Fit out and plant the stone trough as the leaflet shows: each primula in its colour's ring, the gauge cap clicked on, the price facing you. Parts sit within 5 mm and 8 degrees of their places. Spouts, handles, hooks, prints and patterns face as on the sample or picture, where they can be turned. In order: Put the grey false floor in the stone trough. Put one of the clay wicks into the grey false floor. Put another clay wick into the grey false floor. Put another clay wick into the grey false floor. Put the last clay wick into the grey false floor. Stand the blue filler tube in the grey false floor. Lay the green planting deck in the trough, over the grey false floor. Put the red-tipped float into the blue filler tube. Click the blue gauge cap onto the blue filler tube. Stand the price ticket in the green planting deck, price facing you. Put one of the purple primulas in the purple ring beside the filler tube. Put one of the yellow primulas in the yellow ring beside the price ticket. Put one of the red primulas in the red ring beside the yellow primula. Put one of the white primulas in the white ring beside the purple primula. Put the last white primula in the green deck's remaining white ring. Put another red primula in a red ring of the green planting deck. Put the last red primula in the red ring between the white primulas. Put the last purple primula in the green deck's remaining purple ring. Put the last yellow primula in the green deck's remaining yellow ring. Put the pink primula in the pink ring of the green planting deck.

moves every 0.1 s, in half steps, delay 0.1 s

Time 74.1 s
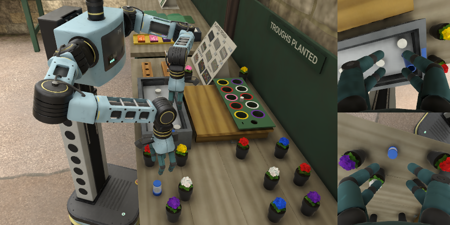C535 R499677424500600501463499593048t519467631i519532631m481532631r481468631e429598403 L515666504501600499488499401027t519521631i519478630m481479630r481521631e521617580

R500576500 L616506562500490496500t500502501i500499501m500498501r500502501
R500578502 L625506569500488496500
R498564502 L629506571500488496500
R498548502 L629506573500488494500r500503500
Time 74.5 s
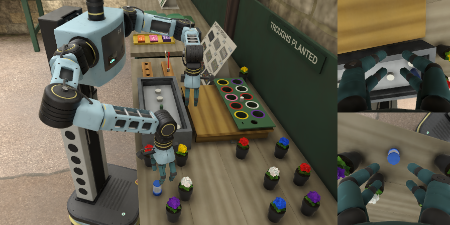C535 R499690424499600500462500592048t519467631i519532631m481532631r481468631e433602404 L535667514502600499494500400029t519523631i519478631m481478631r481521631e521616590

R498528502 L631506573500488494500
L631506573500486494500i500499500
L631506573500486494500
L631506573502486494500
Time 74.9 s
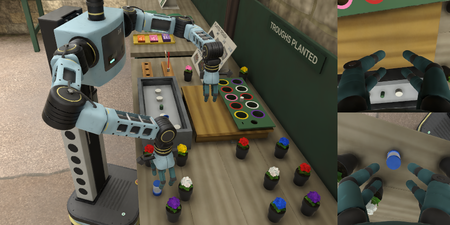C535 R499693424500600500462500592048t519467631i519532631m481532631r481468631e434603404 L556669525504600500502500400030t519523631i519477631m481477631r481523631e521615595

L631510573500488494500
L629512571500488494500
L625520569500488494500
L614526562500490494500
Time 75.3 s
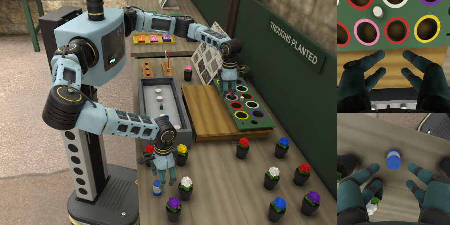C535 R499693424500600500462500592048t519467631i519532631m481532631r481468631e434603404 L577671536506600500509500400030t519523631i519477631m481477631r481523631e521614592

L588532549500492494500
L559532534502494494500
L529524519
hold
